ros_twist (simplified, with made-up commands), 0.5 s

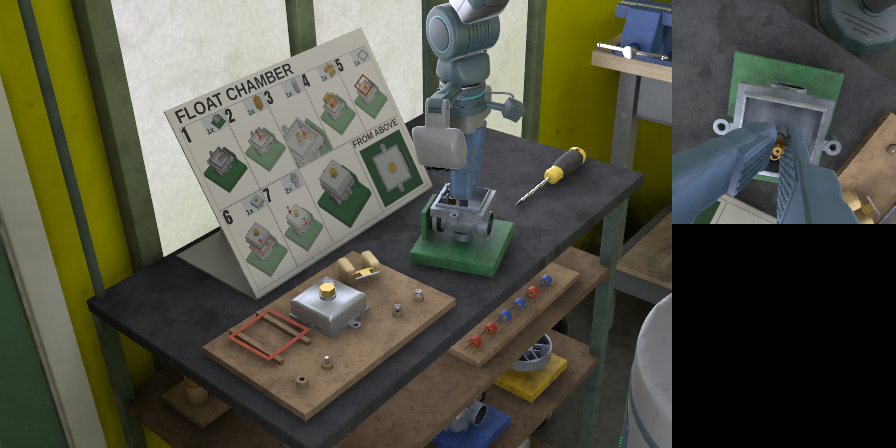R 508 -255 110, -1 0 -100, -8 100 0, 8. Base. Camera 19 759 745, 50 -69 -52, -83 -55 -7

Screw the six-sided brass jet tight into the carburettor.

twist: {linear: {x: 0.009, y: -0.006, z: 0.000}, angular: {x: -0.02, y: 0.00, z: -2.19}}
gripper: {position: 0.008}
cmd_vel: {linear: {x: 0.000, y: 0.000}, angular: {z: 0.000}}
